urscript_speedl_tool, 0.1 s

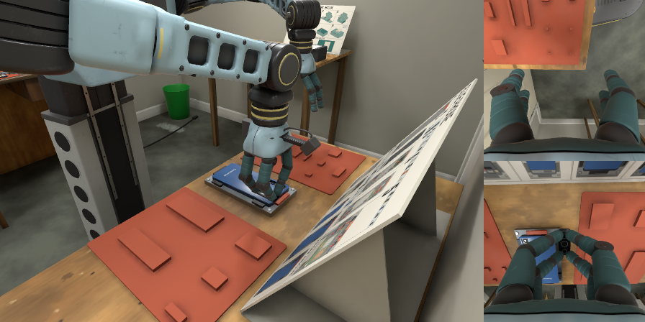R 40 328 453, -1 100 -1, -65 -1 -76, 3, tips 19 -9 131, 19 10 131, -19 10 131, -19 -9 131. L 151 294 826, 0 100 -1, -77 0 64, 112, tips 18 66 131, 19 -66 131, -19 -66 131, -19 66 131. Base. Camera 405, -1 51 86, 100 2 0

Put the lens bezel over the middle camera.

speedl(in_tool([-0.075, -0.180, 0.038, 0.00, 0.00, 0.00]), a=5) # right
rq_move(255) # right
set_thumb([0.000, 0.000, 0.000]) # right
set_index([0.000, 0.000, 0.000]) # right
set_middle([0.000, 0.000, 0.000]) # right
set_ring([0.000, 0.000, 0.000]) # right
speedl(in_tool([-0.003, 0.001, 0.001, 0.00, 0.00, 0.00]), a=5) # left
rq_move(0) # left
set_thumb([0.000, 0.000, 0.000]) # left
set_index([0.000, 0.000, 0.000]) # left
set_middle([0.000, 0.000, 0.000]) # left
set_ring([0.000, 0.000, 0.000]) # left
set_base([0.000, 0.000, 0.00])
